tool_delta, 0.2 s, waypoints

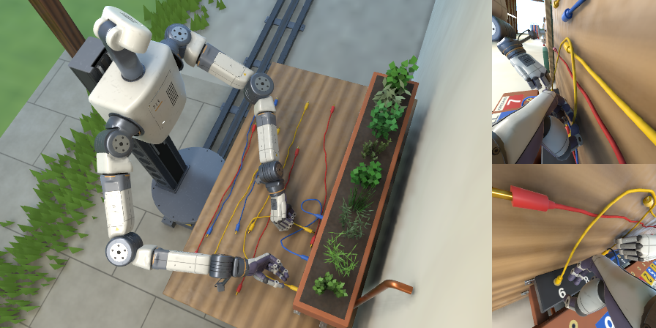R -19 1351 201, 86 14 -50, 29 66 69, 26, tips 15 26 124, 24 67 125, 7 68 125, -10 40 66, -22 39 59. L 27 1418 413, 66 67 -35, 47 0 88, 0, tips 18 -35 107, 19 -54 108, 6 -43 74, -10 -40 66, -22 -39 59. Base. Camera 1422, -9 90 42, 99 10 0

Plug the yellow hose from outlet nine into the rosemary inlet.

R500500500500500500501t500501500i500501500m500501500r500500500l500500500 L501501501500500500500t500497500i501505499m500499499r500500499l500500500 B500500500
